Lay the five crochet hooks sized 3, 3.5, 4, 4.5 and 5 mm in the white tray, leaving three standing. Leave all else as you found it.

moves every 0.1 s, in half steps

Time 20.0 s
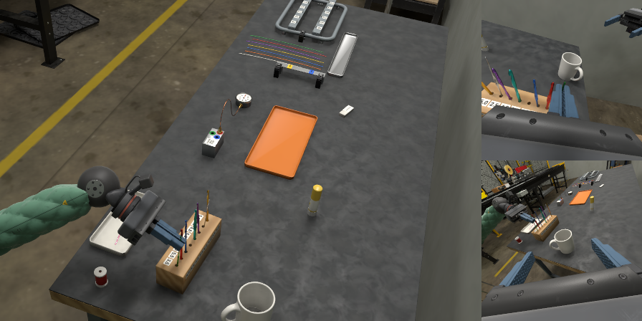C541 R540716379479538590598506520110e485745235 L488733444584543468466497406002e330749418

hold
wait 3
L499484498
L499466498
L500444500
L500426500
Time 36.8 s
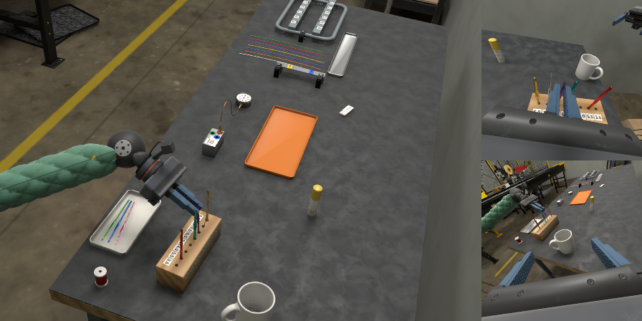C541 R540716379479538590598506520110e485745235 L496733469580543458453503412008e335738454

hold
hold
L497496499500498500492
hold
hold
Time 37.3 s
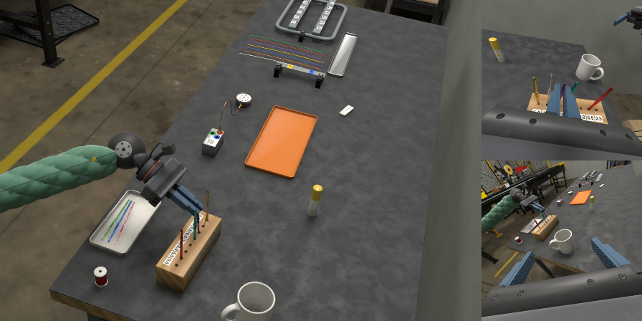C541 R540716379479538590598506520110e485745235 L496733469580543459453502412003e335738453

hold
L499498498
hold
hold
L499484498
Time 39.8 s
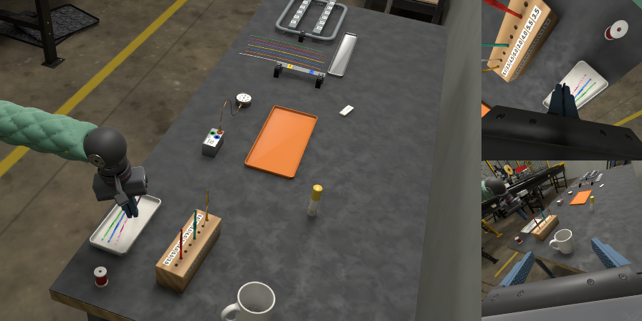C541 R540716379479538590598505520110e485745235 L456744473519598510402519497003e323685497

L455554504547532523500
L465550505542528520500e547470540
L478542504536524516500e544496526
L488530502524516512500
L494518500515510507500
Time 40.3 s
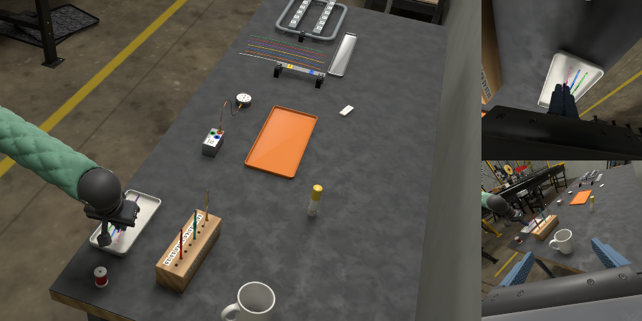C541 R540716379479538590598506520110e485745235 L449756475509592537402501522003e332678506

hold
L497500497
hold
hold
L499504498
L499512498
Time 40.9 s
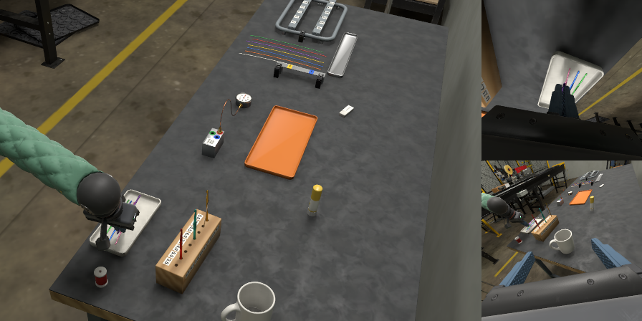C541 R540716379479538590598506520110e485745235 L449757475509592539403500523003e333680505

L499520498
L501522497
L501520497
L499514498500500500510
L497506499
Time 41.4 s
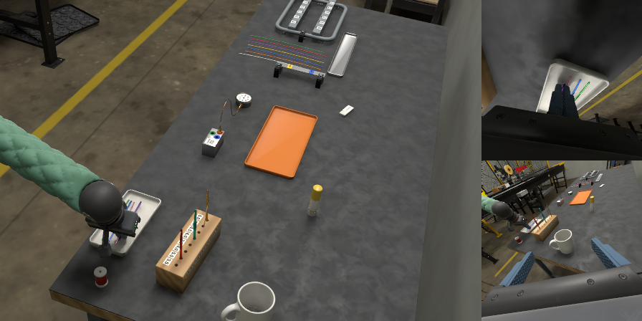C541 R540716379479538590598506520110e485745235 L449764475509592539403500523003e333684504

hold
hold
hold
hold
L499494498
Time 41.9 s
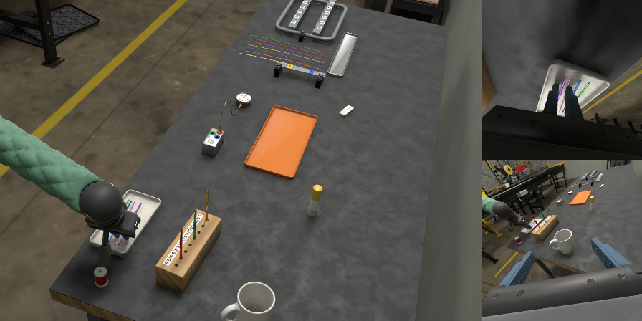C541 R540716379479538590598506520110e485745235 L449764475509592539403500523013e333684504

L499484498497498499500
L499472496492494497500
L502458495477484490500e481474501
L510446492461474483500e458480486
L519442493454468479500e451502472
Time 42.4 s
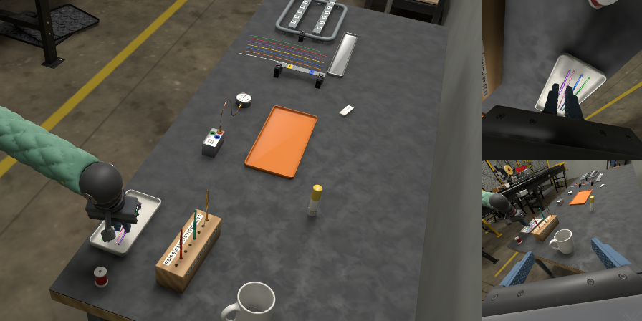C541 R540716379479538590598506520110e485745235 L451756474512596524401510511013e328678503

L527444498451466478500e454530458
L538450505450464476500
L548458508451466478500
L555464509451466478500
L557466510453466477500
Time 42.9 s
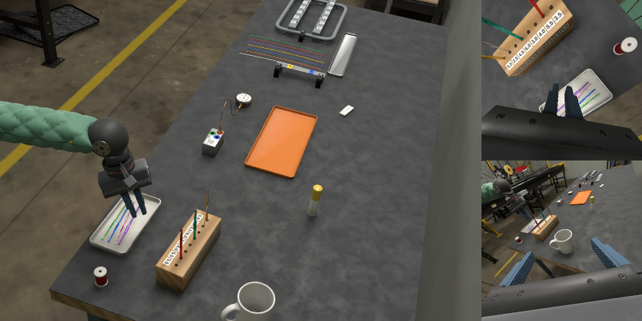C541 R540716379479538590598505520110e485745235 L460744475528595489407525474013e319690491

L556466513450466476500
L556466513450466476500
L554464514453466477500
L556464513453466477500
L558462517450466476500
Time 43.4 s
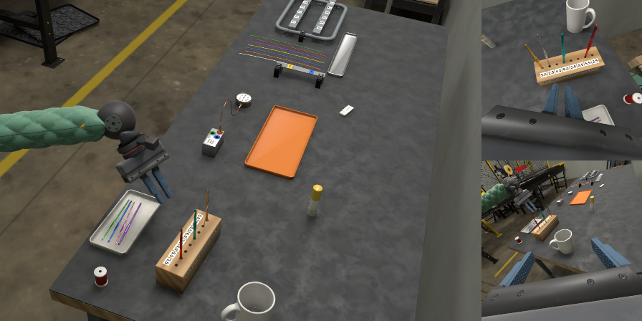C541 R540716379479538590598505520110e485745234 L477735480557572461429520432013e323710479

L556464519451466478500
L549468516458470480500
L539472513466476483500
L526478507476482488500
L515486505486490492500
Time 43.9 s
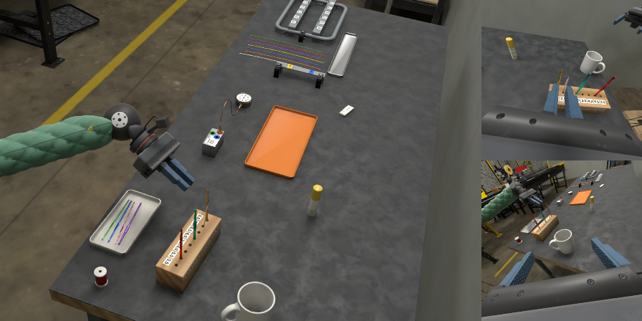C541 R540716379479538590598506520110e485745235 L490727485578545456451500413013e330726467

L505492502494494496500
hold
L499496496
hold
hold
hold
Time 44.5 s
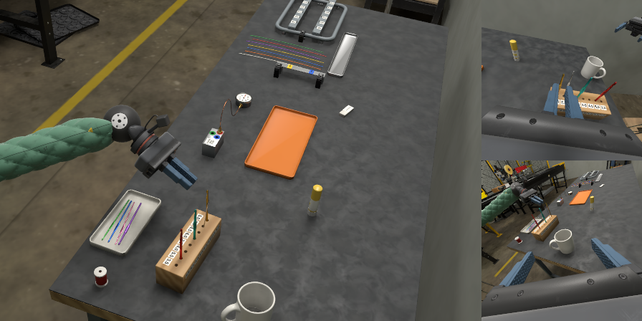C541 R540716379479538590598506520110e485745235 L491727485580543457453499412013e331728466

L504500494
L513506489
L524512484e529516502
L532518482
L531516480
